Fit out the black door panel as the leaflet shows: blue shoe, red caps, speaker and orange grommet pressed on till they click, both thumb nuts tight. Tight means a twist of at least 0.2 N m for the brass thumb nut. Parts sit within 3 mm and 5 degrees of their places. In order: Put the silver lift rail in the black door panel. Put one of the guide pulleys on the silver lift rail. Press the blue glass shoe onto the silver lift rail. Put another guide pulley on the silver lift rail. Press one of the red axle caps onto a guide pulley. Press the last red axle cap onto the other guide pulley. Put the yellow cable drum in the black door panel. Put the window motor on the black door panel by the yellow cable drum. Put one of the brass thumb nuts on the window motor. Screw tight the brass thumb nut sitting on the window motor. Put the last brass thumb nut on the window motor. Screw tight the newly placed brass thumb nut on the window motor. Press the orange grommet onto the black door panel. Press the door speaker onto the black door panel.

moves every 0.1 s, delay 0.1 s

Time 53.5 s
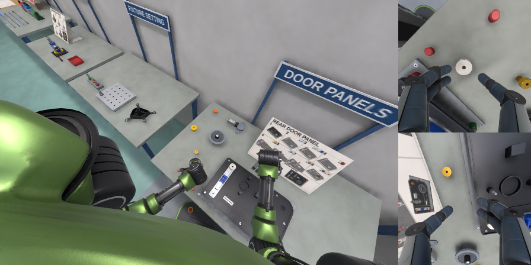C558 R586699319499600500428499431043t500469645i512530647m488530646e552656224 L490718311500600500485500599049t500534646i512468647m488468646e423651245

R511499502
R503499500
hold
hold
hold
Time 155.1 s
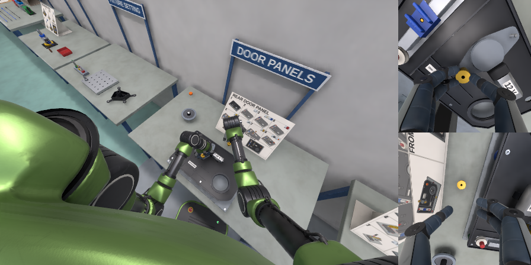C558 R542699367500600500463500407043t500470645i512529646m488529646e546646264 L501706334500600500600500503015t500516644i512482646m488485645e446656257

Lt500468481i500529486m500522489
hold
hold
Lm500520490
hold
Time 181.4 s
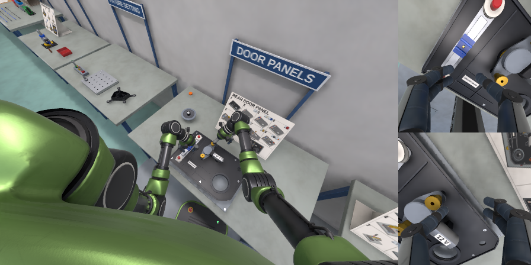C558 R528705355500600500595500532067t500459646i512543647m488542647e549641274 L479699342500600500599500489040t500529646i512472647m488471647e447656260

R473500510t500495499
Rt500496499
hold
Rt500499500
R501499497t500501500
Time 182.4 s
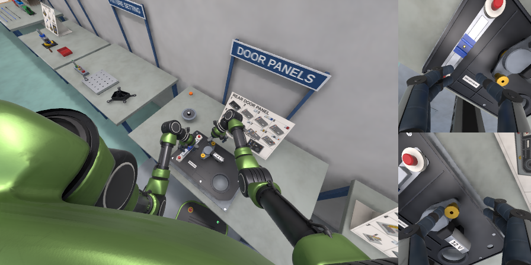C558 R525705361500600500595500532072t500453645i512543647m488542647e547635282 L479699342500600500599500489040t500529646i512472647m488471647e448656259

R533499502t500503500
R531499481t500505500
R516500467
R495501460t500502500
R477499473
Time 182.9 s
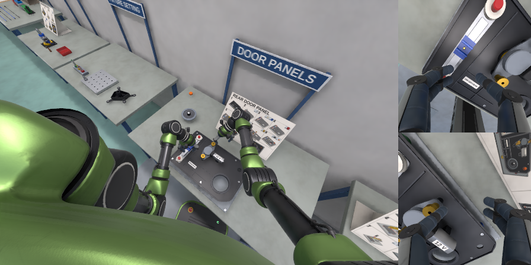C558 R532705355500600500595500532065t500460645i512543647m488542647e550639276 L479699341500600500599500489040t500529646i512472647m488471647e447656258

R466500493t500497501
R471500514t500496501
R486500530t500497500
R506499532t500498500
R525500523
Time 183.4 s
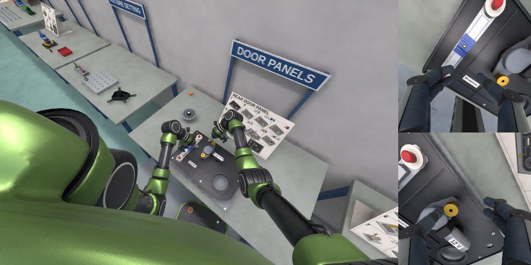C558 R526705362501600499595500532073t500453646i512543647m488542647e548635281 L480699342500600500599500489040t500529646i512472647m488471647e449656259

R533499503
R530499481t500504500
R522499470
R512500471t500502499
hold
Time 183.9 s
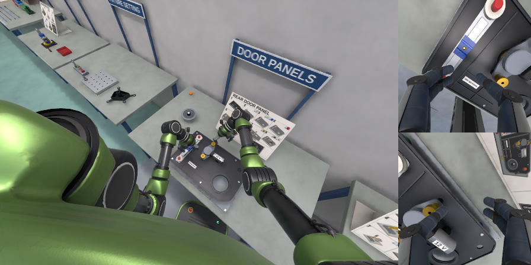C558 R534705357500600500595500531068t500458646i512543647m488542647e551638276 L479699341500600500599500489040t500529646i512472647m488471647e448656258

Rt500499500
Rt500499500
hold
Rt500499500
hold
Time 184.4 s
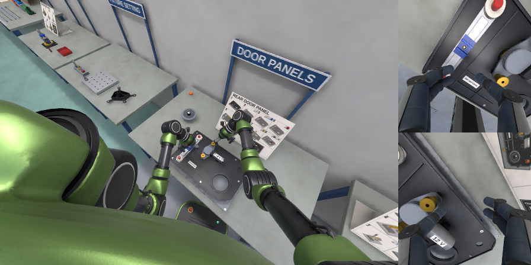C558 R535705357501600500595500532069t500456645i512543647m488542647e551639276 L479699341500600500599500489040t500529646i512472647m488471647e448656258

R500495497t500509500i500492500m500492500
R500488497t500512500i500488500m500488500
R495485498500495500500t500512500i500488500m500488500
R486488498500487500500t500501500i500499500m500499500
R474492497500476500500t500510498i500492499m500492499
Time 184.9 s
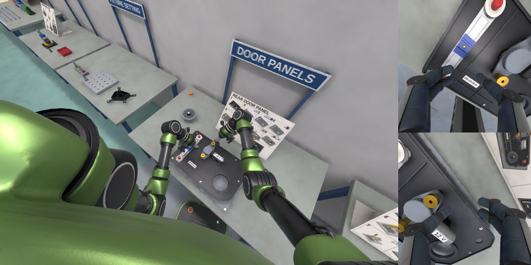C558 R533702357501600500593500536047t500467645i512532647m488532647e550639277 L479699342500600500599500489040t500529646i512472647m488471647e448656259

R465496495500468500500t500503500i500496500m500496500
R466498494500469500500t500510498i500492498m500492498
R477498495500479500500t500522493i500482495m500482495
Rt500505499i500496499m500496499
Rt500493503i500504502m500504502
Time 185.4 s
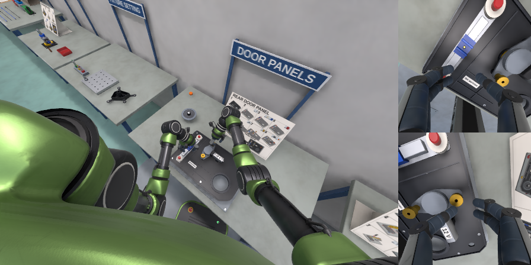C558 R523701355501600500576499565016t500485641i512518643m488518644e545635281 L479699341500600500599500489040t500529646i512472647m488471647e448656259

R497501498500496501500
R490504498500489501500
R486508497500486500500
R488512497t500499500
R494512498
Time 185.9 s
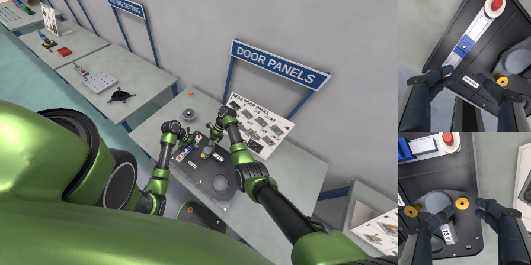C558 R519703355500600500567500574037t500472646i512527647m488526647e542633283 L479699341500600500599500489040t500529646i512472647m488471647e448656259

hold
hold
R501501498
hold
hold
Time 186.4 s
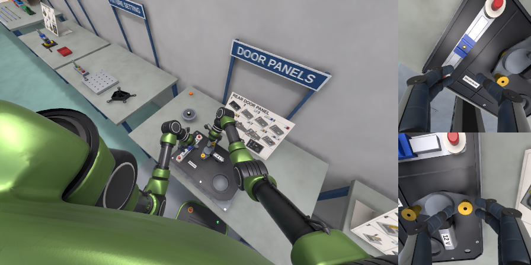C558 R518705355500600500566500575037t500472646i512527647m488526647e542632284 L479699342500600500599500489040t500529646i512472647m488471647e448656259

Rt500504500i500496500m500495500
Rt500505500i500495500
Rt500505500i500495500m500494500
Rt500505500i500495500m500494500
Rt500505500i500495500m500495500
Rt500505500i500495500m500494500
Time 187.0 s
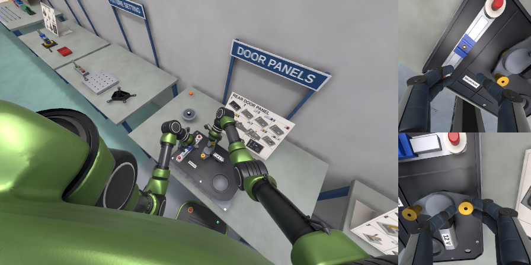C558 R518705355500600500566500575025t500478646i512520647m488519647e542632284 L479699342500600500599500489040t500529646i512472647m488471647e448656259

Rt500505500i500498500m500494500
Rt500505500i500501500m500497500
Rt500507498i500494498m500495498
Rt500519491i500483494m500485493
R501500499500501500500t500526486i500477491m500479490
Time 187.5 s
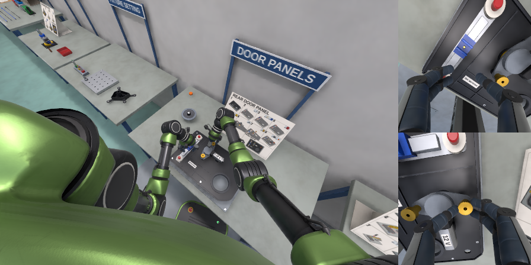C558 R518705355501600500566500575017t500482645i512518646m488515647e542632284 L479699341500600500599500489040t500529646i512472647m488471647e448656259

R500499499500506500500t500524487
R500499500500514500500
R500499500500525500500t500525487i500477490m500479491
R501499500500535501500t500528485i500474489m500477490
R501499500501545501500t500531482i500472487m500475488
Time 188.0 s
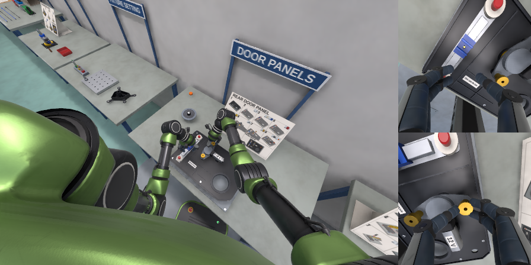C558 R518706355501600500581499559015t500483644i512517646m488514646e543635281 L479699342500600500599500489040t500529646i512472647m488471647e448656259

R501499500501554501500t500533481i500471486m500474487
R501499501500559500500
R501498501500561500500
R502498501500562501500
R502498501501561501500
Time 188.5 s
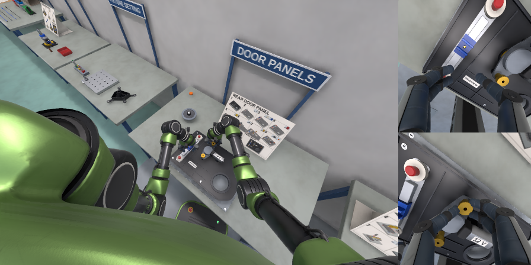C558 R518706355501600499597499476015t500483644i512517646m488513646e546644267 L479699342500600500599500489040t500529646i512472647m488471647e449656259

R502498500501558501500
R503498500502553500500
R503498500501548500500
R503498500501543500500
R503498500501537500500
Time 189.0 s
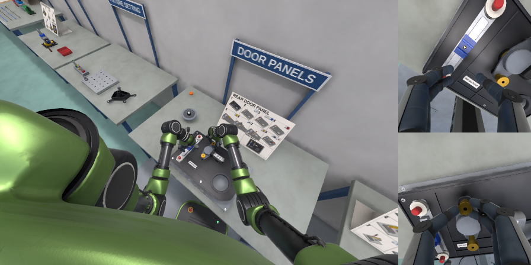C558 R518706355500600499563499423015t500483644i512517646m488513646e545649257 L480699342500600500599500489040t500529646i512472647m488471647e449656259

R503498499501530500500
R503498499501519500500
R504498499501510500500
R503498499501504499500
hold
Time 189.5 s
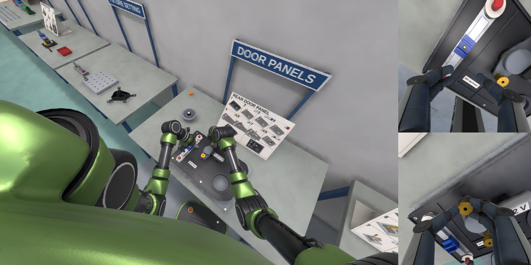C558 R518706355499600500540500409015t500483644i512517646m488513646e545650255 L480699341500600500599500489040t500529646i512472647m488471647e449656259

hold
hold
R504498499500498500500t500518492i500485494m500487495
R504498499500496500500t500501500i500499500m500499500
R504498499500493500500t500499500i500501500m500501500
R503499499501489500500t500498500i500503500m500502500
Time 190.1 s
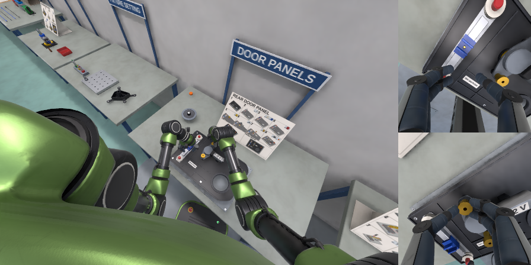C558 R518705355499600499543500410019t500480645i512518647m488514647e545650255 L480699342500600500599500489040t500529646i512472647m488471647e449656259

R503499499501482500500t500498499i500504499m500503499
R502499499500474500500t500496500i500505500m500508500
R501499499500463499500t500495500m500509500
R500500499500453500500t500495500m500507500
R500500498500446500500t500499500m500503500
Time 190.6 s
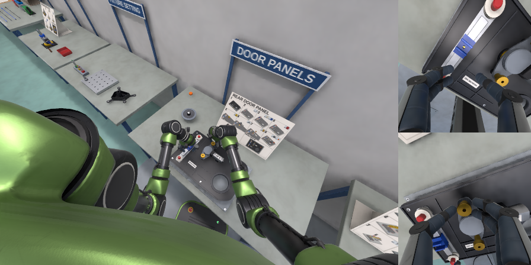C558 R518706355501600499574499433032t500474645i512523646m488524646e545649258 L479699342500600500599500489040t500529646i512472647m488471647e448656259

R500499499500443501500i500501500
R500498499500442501500
R500498499500442501500
R500498499500442501500
R500499499500442500500
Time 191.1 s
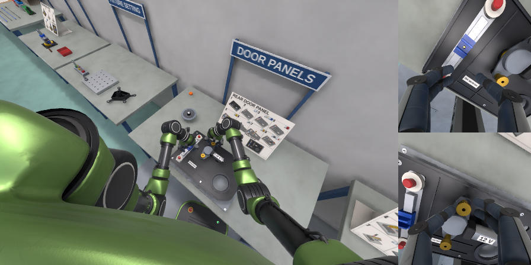C558 R518706355501600500600499506032t500475645i512524646m488524646e546643270 L479699342500600500599500489040t500529646i512472647m488471647e448656259

R500499498500442500500
R500499498500444500500t500500501
R500498498499454500500
R500499497499467500500
R500499497499481500500t500497501
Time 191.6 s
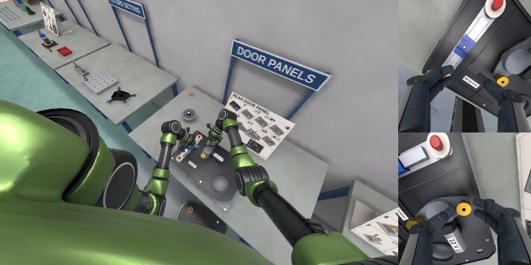C558 R519705355500600500572499570030t500477645i512524646m488524646e543633282 L479699341500600500599500489040t500529646i512472647m488471647e448656258

hold
Rt500496501
Rt500495501
hold
Rt500494501
Rt500503501i500496500m500496500
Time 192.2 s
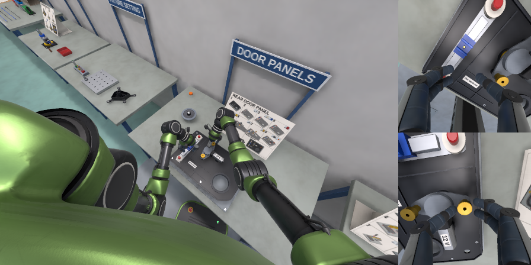C558 R518705355500600500566500575030t500477645i512524646m488524646e542632284 L479699341500600500599500489040t500529646i512472647m488471647e448656259

hold
Rt500504500i500496500m500496500
Rt500505500i500496500m500496500
Rt500501500i500496500m500496500
Ri500501500m500496500
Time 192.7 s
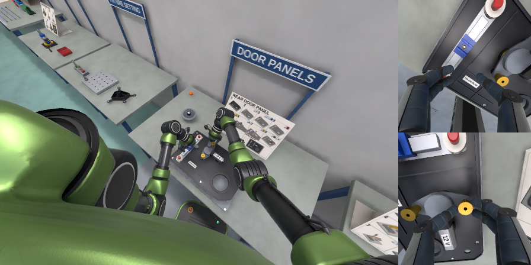C558 R518705355500600500566500575021t500480646i512520647m488518646e542632284 L479699341500600500599500489040t500529646i512472647m488471647e448656259

Ri500501500m500496500
Rm500496500
Rm500495500
Rt500508497i500495498m500496498
Rt500517493i500488496m500490496
Rt500523489i500483494m500485493
R500499500500510500500t500525488i500482493m500483492
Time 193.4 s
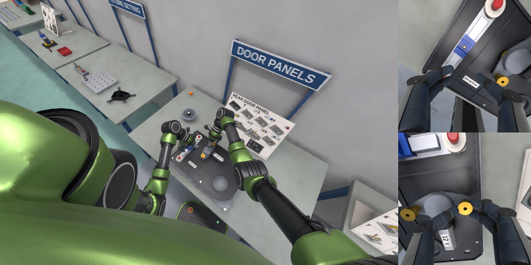C558 R518705355501600500566500575017t500483645i512518646m488514646e542632284 L479699341500600500599500489040t500529646i512472647m488471647e448656259

R500499500500528500500t500527486i500479491m500480491
R500499501500543500500t500529484i500476490m500478490
R501498501501549501500t500532481i500474488m500476488
R501498501501541501500t500533481i500473488m500476488
R501498500501527501500
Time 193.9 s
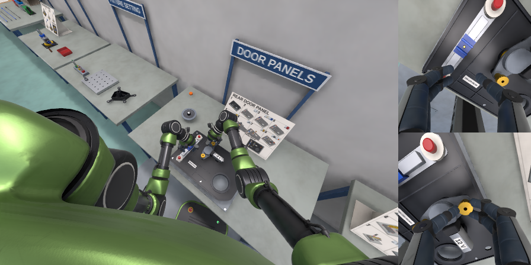C558 R518706355501600500595500532015t500483644i512518646m488513645e545639276 L479699342500600500599500489040t500529646i512472647m488471647e448656259

R501498501
hold
hold
hold
R501498501500513500500
R501498501500523500500
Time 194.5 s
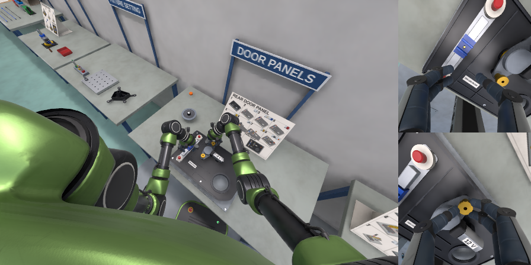C558 R518706355500600500597500525015t500483644i512518646m488513645e545641274 L479699342500600500599500489040t500529646i512472647m488471647e448656259

R501498501500523500500
R502498501501515501500
hold
hold
hold
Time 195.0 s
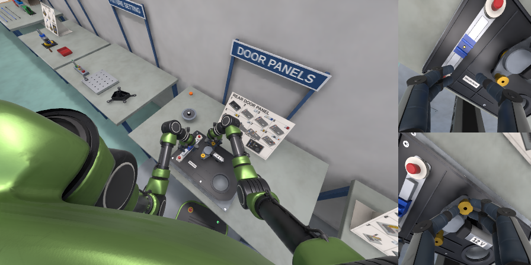C558 R518706355500600500600500504015t500483644i512518646m488513645e546643270 L479699342500600500599500489040t500529646i512472647m488471647e448656259

R502498501500514500500
R502498502500524500500
R502498501500524500500
hold
R503498501501507500500
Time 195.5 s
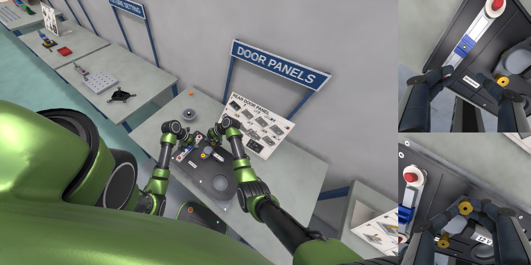C558 R518706355500600499599500484015t500483644i512518646m488513645e546645267 L479699342500600500599500489040t500529646i512472647m488471647e449656259

hold
hold
hold
R503498501501514500500
R503498501501524500500
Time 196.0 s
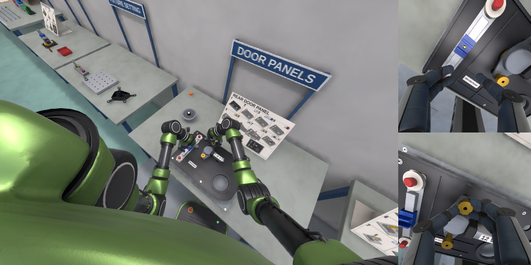C558 R518706355500600499597500476015t500483644i512517646m488513645e546645266 L480699342500600500599500489040t500529646i512472647m488471647e449656259

R503498501501524500500
R503498501
Ri500472486m500481490
Rm500483492
R504498503500502500500
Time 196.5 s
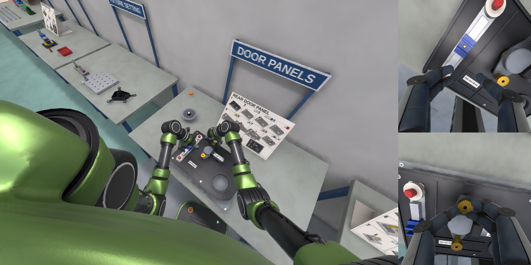C558 R518706355500600500592500460013t500483644i512518646m488508644e546647263 L480699342500600500599500489040t500529646i512472647m488471647e449656260

hold
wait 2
R504498502501498500500t500518492i500485494m500491496
R504498502501495500500t500501500i500499500m500499500
R504498502501487500500t500499500i500501500m500501500
R504498502501480500500t500498500i500503500m500503500
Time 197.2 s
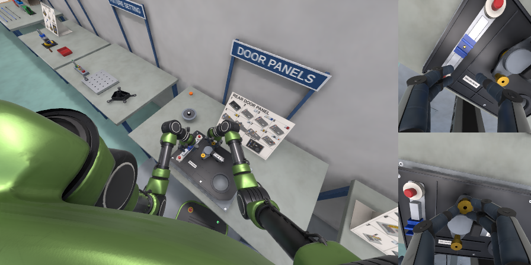C558 R518706355500600499593500463016t500481645i512519646m488509644e546647264 L480699342500600500599500489040t500529646i512472647m488471647e449656260

R503498502501474500500t500498499i500504500m500504500
R502498502501472500500t500493500i500508500m500514501
R501499501500474500500t500492500i500506500m500516501
R500497500500479500500t500492500m500517501
R500489498500487500500t500497500m500508501
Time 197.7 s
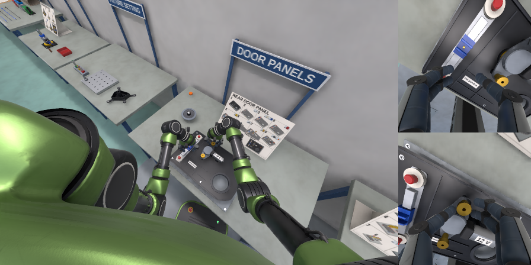C558 R518706355500600500600500499037t500472645i512526646m488526646e546643269 L479699341500600500599500489040t500529646i512472647m488471647e448656259

R500478498500495500500t500500501m500501501
R500469498500506500500
R500467498500516500500
R500475499500526500500
R500486499500533501500
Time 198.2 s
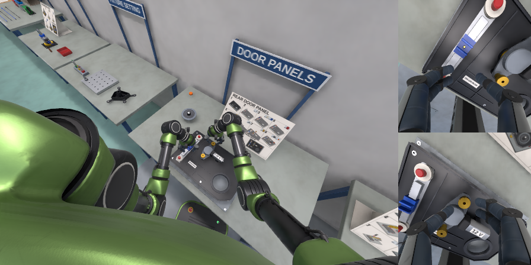C558 R518695355501600500600499490038t500472646i512527646m488527646e546644267 L479699342500600500599500489040t500529646i512472647m488471647e448656259

R501494499500531501500i500500501
R500498499500525501500
R500499499500515500500
hold
hold
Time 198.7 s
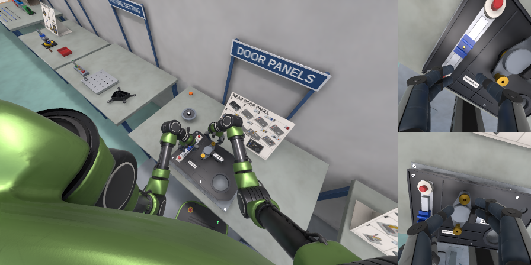C558 R518694355500600500592500460038t500472646i512527647m488527646e546647263 L479699342500600500599500489040t500529646i512472647m488471647e448656259

hold
R501499499
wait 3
B505504500
B513511500
B522519500
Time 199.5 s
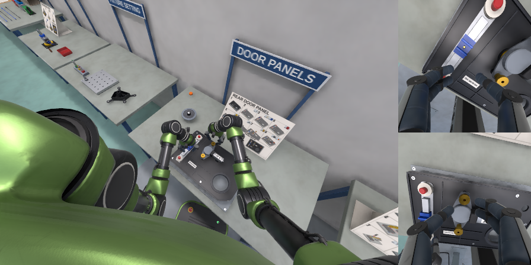C558 R518694356500600500591500459038t500472646i512527647m488527646e545647265 L479699343500600501599500489040t500529646i512472647m488471647e447656261

B530526500
B538532501
B545538501
B550542501
B552544500
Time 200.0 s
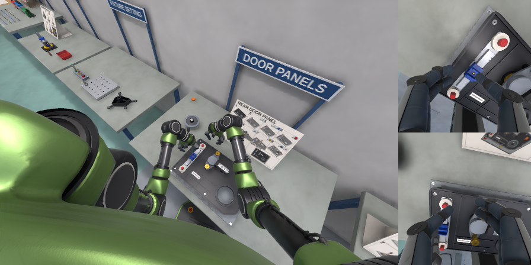C558 R518694356500600500591500459038t500472646i512527647m488527646e544647267 L479699342500600500599500489040t500529646i512472647m488471647e447656263

B553545500
B552544500
B550542501
B545539501
B540534500
